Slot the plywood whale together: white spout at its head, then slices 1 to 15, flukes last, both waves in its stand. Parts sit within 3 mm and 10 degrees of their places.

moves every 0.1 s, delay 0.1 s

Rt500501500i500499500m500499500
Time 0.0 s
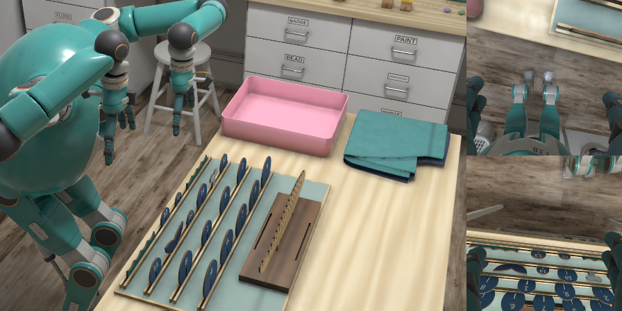C535 R438713565501600499515501599126t500425646i512574647m488574647e386686520 L469738635500600501486501401126t500575645i512426647m488426647e487691706

Rt500509500i500491500m500491500 L500499503
Rt500512500i500488500m500488500 L501498507
Rt500511500i500489500m500489500 L502498514
Rt500508499i500490499m500490499 L504498523
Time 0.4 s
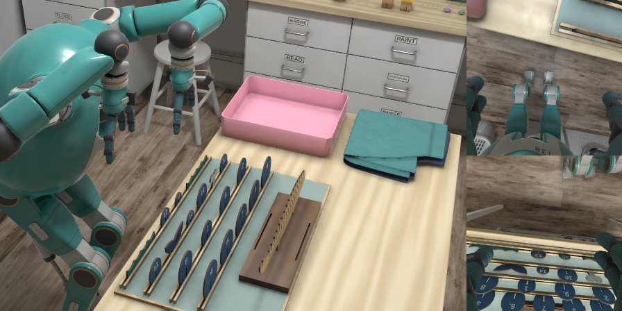C535 R438713564501600499515501599111t500435646i512563647m488563647e386686520 L470737637500600501486501401126t500575645i512426647m488426647e487691707

Rt500506500i500489500m500489500 L505498531
Rt500506500i500489500m500489500 L506498537
Rt500506500i500488500m500488500 L506498543
Rt500507500i500489500m500489500 L507499548
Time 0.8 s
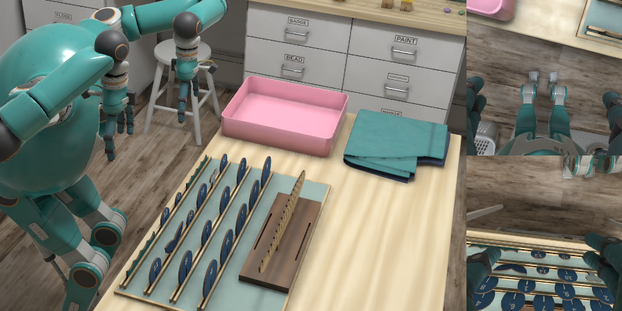C535 R438713564501600499515501599093t500442646i512552647m488552647e386686520 L472737649500600501486500401126t500575645i512426647m488426647e487691720

R500499500t500508500i500489500m500489500 L508499551
Rt500509500i500488500m500488500 L508499553e482502555
Rt500509500i500488500m500488500 L508498554e476500554
Rt500509500i500488500m500488500 L508498555e470499554
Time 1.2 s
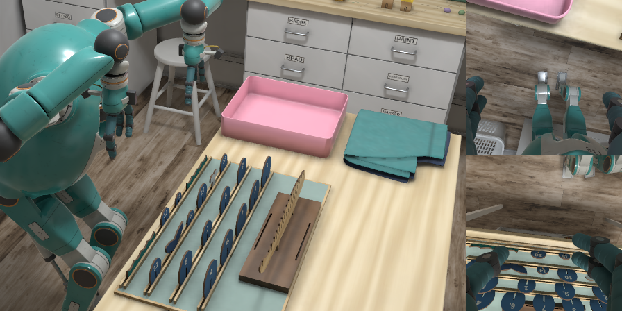C535 R438713564501600499515501599067t500453646i512537647m488537647e386686520 L475736674500600500486500401126t500575645i512426647m488426647e481693743

Rt500508500i500488500m500488500 L508499554
Rt500511500i500487500m500487500 L508499551
R500500500t500512500i500487500m500487500 L507500548
Rt500512500i500494500m500494500 L507499543
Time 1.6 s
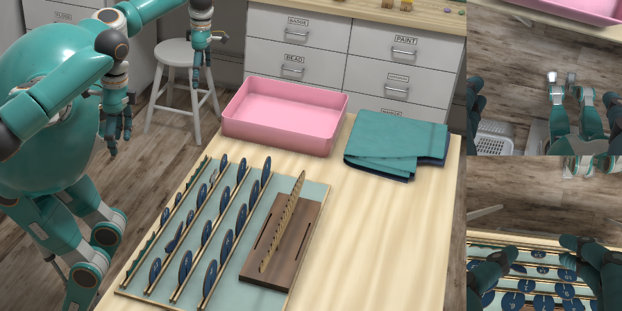C535 R438713565501600499515501599041t500464646i512522647m488522647e386686520 L478736697499600500486500401126t500575645i512426647m488426647e466693766

R500499500t500513500i500494500m500494500 L506499537501500499500
Rt500513500 L505500532
Rt500503499i500496499m500496499 L504500523
Rt500509496i500491497m500491497 L503500515
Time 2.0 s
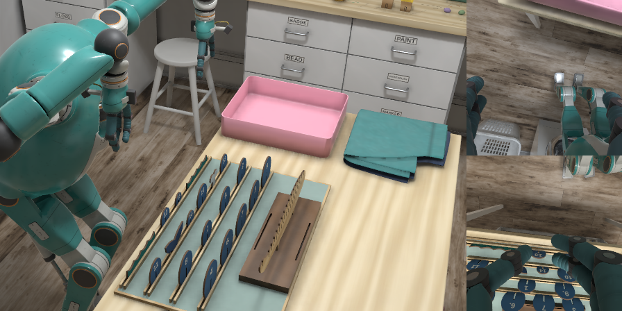C535 R438712565501600499515501599019t500480646i512515647m488515647e386686520 L481735713500600501486501401126t500575645i512426647m488426647e452692778

Rt500503499i500498499m500498499 L502500508
Rt500509498i500495498m500495498
Rt500512496i500493497m500493497
Rt500500501i500504501m500504501 L500500500
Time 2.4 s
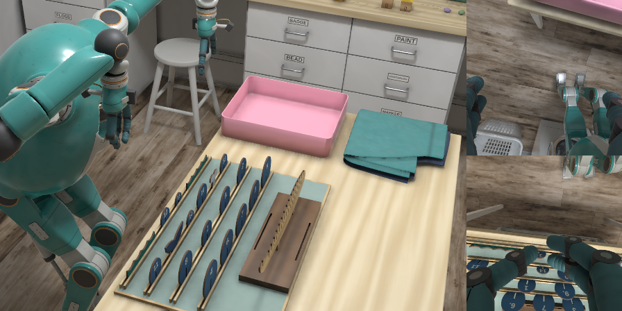C535 R438712565501600499515501599006t500486644i512510645m488510645e386686520 L481735716500600501486501401126t500575645i512426647m488426647e448691781

hold
R499496500 L499496500
R499488500500500499500e499492500 L499487500500500499500e503501500
R499479501t500499501e498483501 L499477500e506500499
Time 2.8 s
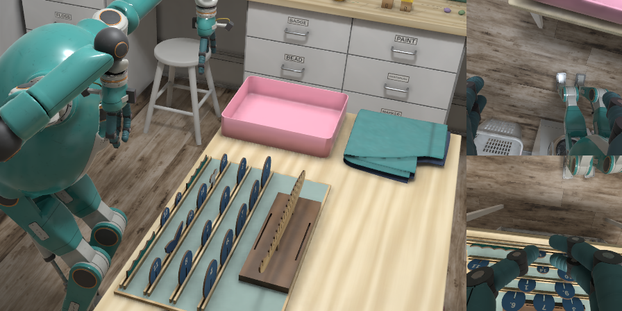C535 R438711564501600499515501599011t500485645i512514646m488514646e387685520 L481734716500600501486501401126t500575645i512426647m488426647e448691781

R499476501500500499500e496477502 L500476500e506497498
R499481500e495477502 L500480500500500500500e505496497
R501485500e494477502 L500485500e504497497
R502491500500500501500e493476502 L501492500500500501500e502499497
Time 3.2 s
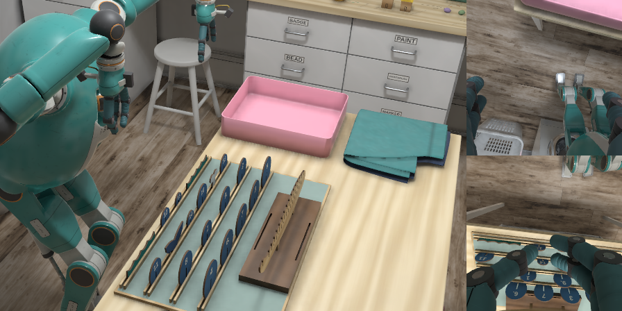C535 R437701565502600499515500599013t500485645i512514646m488514646e385677521 L481724716501600501486501401126t500575645i512426647m488426647e450690780

R502499500500500502500e495485501 L501501500500500502500e503504497
R502503500 L501504500
hold
hold
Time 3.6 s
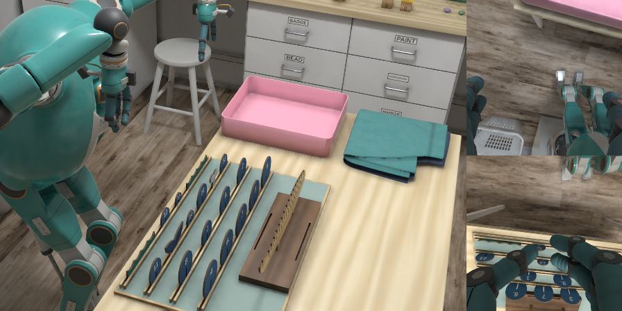C535 R438701565500600499515501599013t500485645i512514646m488514646e384670522 L481724716499600501486501401126t500575645i512426647m488426647e451691779

R499499500
hold
hold
R499500501501499500500
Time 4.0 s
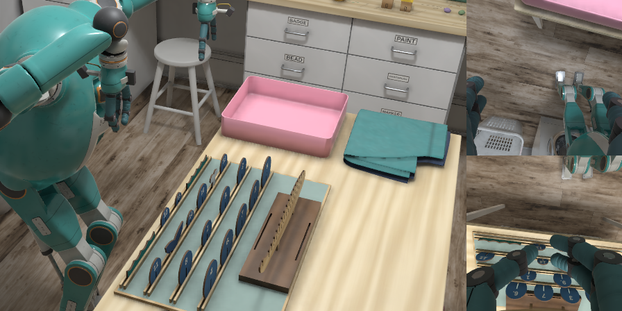C535 R438700565500600499515501599013t500485645i512514646m488514646e384670522 L481723716500600501486501401126t500575645i512426647m488426647e451691779

R499501502502498501500
R498502503502497502500
R497503505502496502500
R497503506502495502500
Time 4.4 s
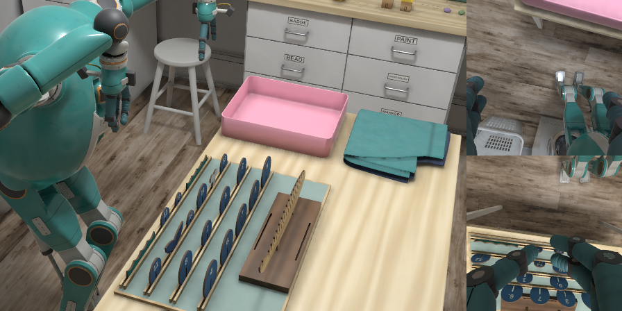C535 R437701566498600502511498599013t500485645i512514646m488514646e383671522 L481723716500600501486501401126t500575645i512426647m488426647e451691779

R496503507503495503500
R496504508504494504500
R495504509505493504500
R494504509505493504500
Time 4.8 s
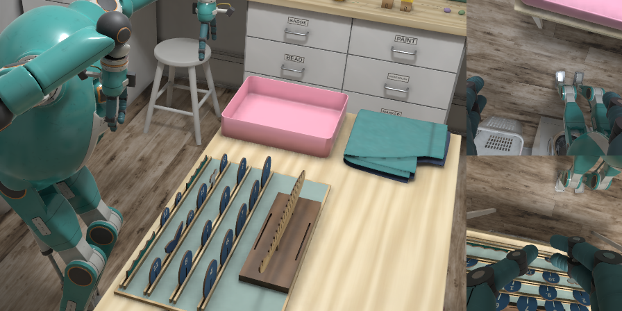C535 R435703569493600506502494600013t500485645i512514646m488514646e384671522 L481723716500600501486501401126t500575645i512426647m488426647e451691779

R493504510506492504500
R493505512507491505500
R492505513507491505500
R491504513508490505500
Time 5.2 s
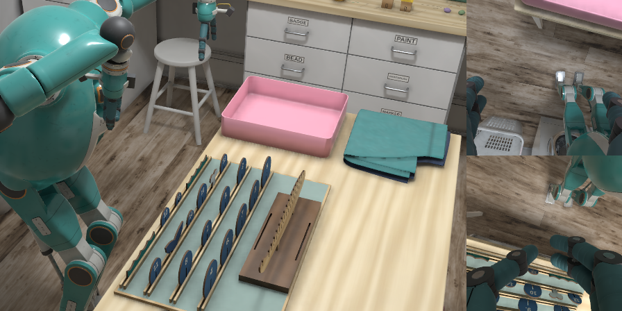C535 R432705574485598514490484598013t500485645i512514646m488514646e385671522 L481723716500600501486501401126t500575645i512426647m488426647e451691779

R490503514509490506500
R490503515510490506500
R490502515511489506500
R489501516511489506500
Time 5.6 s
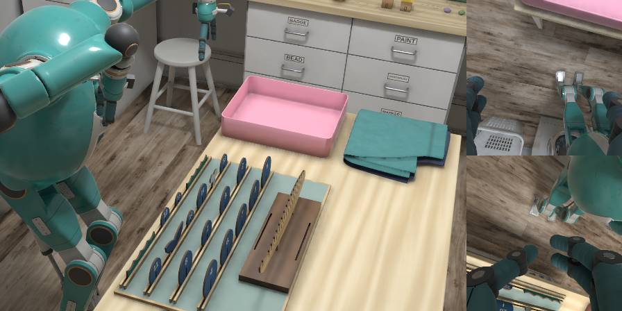C535 R428706581474593524477469592013t500485645i512514646m488514646e386671522 L481723716500600501486501401126t500575645i512426647m488426647e451691779

R489501516512490506500e501498502
R489500517514490506500e500497502
R488497517514491505500e500498502
R488496517515491506500e501500502
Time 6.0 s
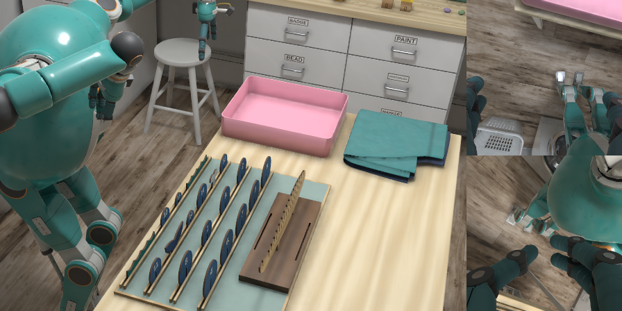C535 R422706589460584536467450580013t500485645i512514646m488514646e387670522 L481723716500600501486501401126t500575645i512426647m488426647e451690779

R490495517516492506500e501499502
R491494517517493505500e501499502
R491492517518493505500e500498501
R492490517519494505500e500497502
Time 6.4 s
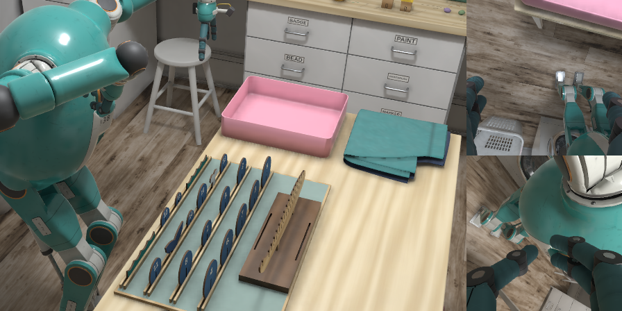C535 R417704597449570550463430561013t500485645i512514646m488514646e388670523 L481723716500600501486501401126t500575645i512426647m488426647e451691779

R494489517519496504500e500497501
R496488516519498504500e500499501
R498486516520499504500e500498501
R501484515520501503500e499498501
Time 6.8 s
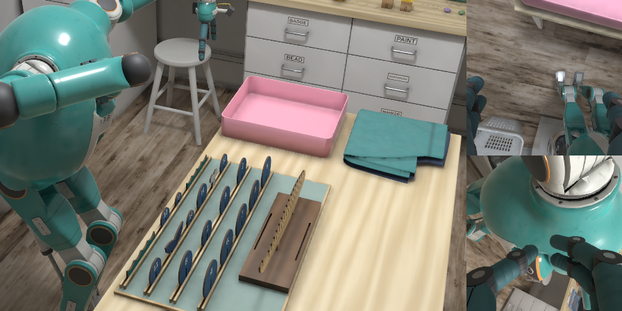C535 R415698604441550564465413535013t500485645i512514646m488514646e388668523 L481723716500600501486501401126t500575645i512426647m488426647e451691779

R503483514521503502500e498498501
R506483513521504501500e498498500
R509482512521506501500e499498501
R513481510520509501500e497498501
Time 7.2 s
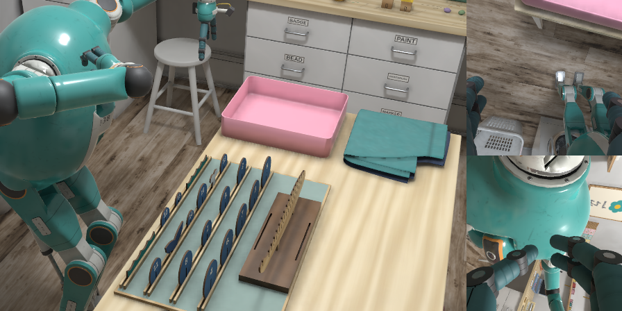C535 R416690611444525579468405507013t500485645i512514646m488514646e388667524 L481723716500600501486501401126t500575645i512426647m488426647e451691779

R516481509520511500500e496498500
R519482506519512499500e496498500
R522483503519514499500e496499500
R525483501518516499500e495500500
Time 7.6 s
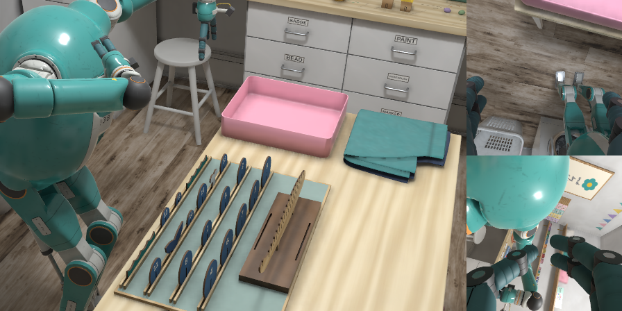C535 R424681615458500591467407484013t500485645i512514646m488514646e386665524 L481723716500600501486501401126t500575645i512426647m488426647e451691779

R527484498516518498500e494498501
R530485495516520498500e493498500
R532487491515521498500e494499500
R534490487513522498500e493499500
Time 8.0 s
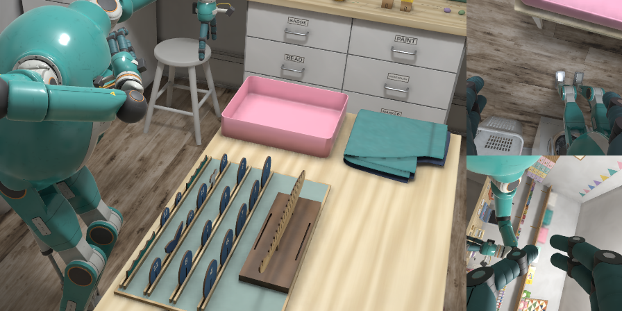C535 R437673613484476596458414471013t500485645i512514646m488514646e384665524 L481723716500600501486501401126t500575645i512426647m488426647e451691779

R535492483511524499500e492499501
R535494479510525499500e491499500
R534497476509525499500e492500500
R534501472508526501500e491501500
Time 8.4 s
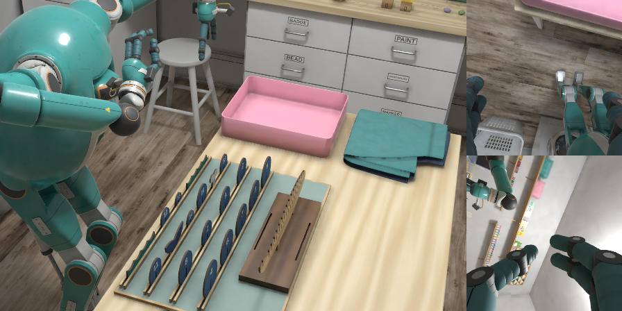C535 R453669605517460590445420475013t500485645i512514646m488514646e380665524 L481723716500600501486501401126t500575645i512426647m488426647e451691779

R533504469506526502500e490501500
R536509466501530502500e489499501
R542517470490534503500
R542522478479533504500
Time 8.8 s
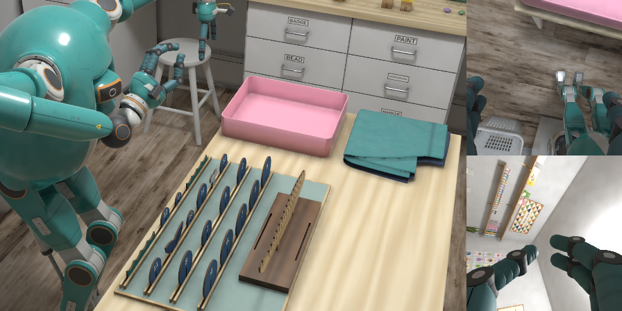C535 R470671591554456572440420497013t500485645i512514646m488514646e376665524 L481723716500600501486501401126t500575645i512426647m488426647e451691779

R535525484473527506500 L500500500
R527529485471523509500
R519531486470518511500
R512533489471513513500
